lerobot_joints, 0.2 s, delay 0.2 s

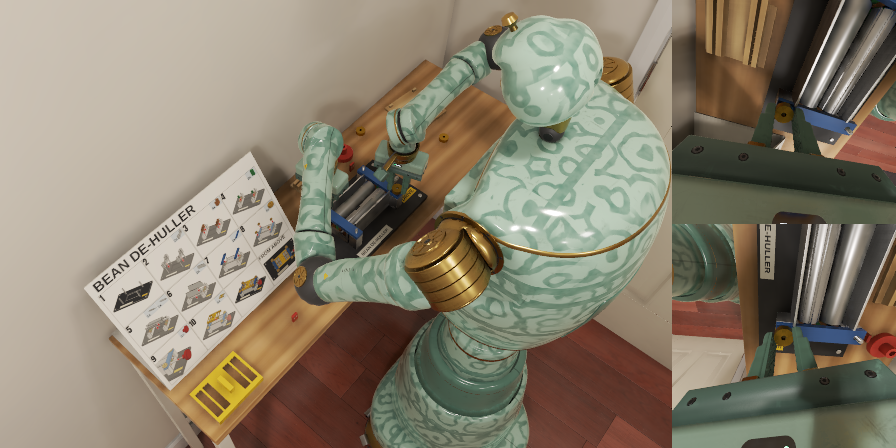R joints 68 27 -94 114 95 -104 13, 335 -73 86, 0 0 -100, 95 31 0, 23. L joints 44 14 -51 92 92 -136 21, 437 76 87, 0 -1 -100, -99 -11 0, 23. Torso joints 435. Base. Camera -138 708 1286, 36 -42 -83, -76 -65 0
{"right_j1.pos": 68.0, "right_j2.pos": 27.0, "right_j3.pos": -93.8, "right_j4.pos": 114.1, "right_j5.pos": 95.5, "right_j6.pos": -103.6, "right_j7.pos": 13.4, "right_grip.pos": 21, "left_j1.pos": 43.7, "left_j2.pos": 13.6, "left_j3.pos": -51.4, "left_j4.pos": 92.2, "left_j5.pos": 91.7, "left_j6.pos": -135.8, "left_j7.pos": 20.6, "left_grip.pos": 21, "t1.pos": 434.8, "forward.pos": 0.0, "left.pos": 0.0, "turn_left.pos": 0.0}

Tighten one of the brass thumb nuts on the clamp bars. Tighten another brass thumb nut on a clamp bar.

{"right_j1.pos": 70.1, "right_j2.pos": 26.8, "right_j3.pos": -96.1, "right_j4.pos": 113.8, "right_j5.pos": 95.6, "right_j6.pos": -101.1, "right_j7.pos": 65.2, "right_grip.pos": 17, "left_j1.pos": 43.6, "left_j2.pos": 13.4, "left_j3.pos": -51.1, "left_j4.pos": 91.7, "left_j5.pos": 91.7, "left_j6.pos": -136.4, "left_j7.pos": -32.0, "left_grip.pos": 17, "t1.pos": 434.8, "forward.pos": 0.0, "left.pos": 0.1, "turn_left.pos": 0.0}
